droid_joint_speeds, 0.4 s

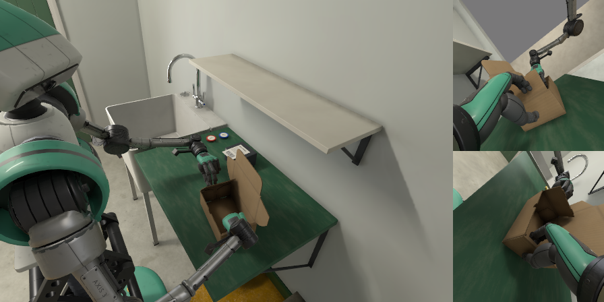R joints 6 36 -11 99 70 -68 -78, 443 -216 38, 28 1 -96, 16 99 6, 3, tips 15 37 124, 25 55 125, 5 56 125, -10 43 56, -22 42 51. L joints 36 13 -27 51 111 -84 -99, 475 14 90, -9 -72 -68, 7 68 -73, 51, tips 15 -13 124, 24 -79 126, 6 -81 125, -10 -40 66, -22 -39 60. Torso joints 370. Base. Camera 99 -642 807, 45 67 -59, 84 -53 5

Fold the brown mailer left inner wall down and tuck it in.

[0.00, 0.00, 0.00, -0.01, 0.00, 0.00, 0.00, 1.00, 0.000, 0.000, 0.000, 0.000, 0.000, 0.000, 0.000, 0.000, 0.000, 0.000, 0.000, 0.000, 0.000, 0.000, 0.000, 0.06, 0.01, -0.28, 0.30, -0.42, 0.26, 0.37, 0.46, 0.000, 0.000, 0.000, 0.000, 0.000, 0.000, 0.000, 0.000, 0.000, 0.000, 0.000, 0.000, 0.000, 0.000, 0.000, 0.000, 0.000, 0.000, 0.000]
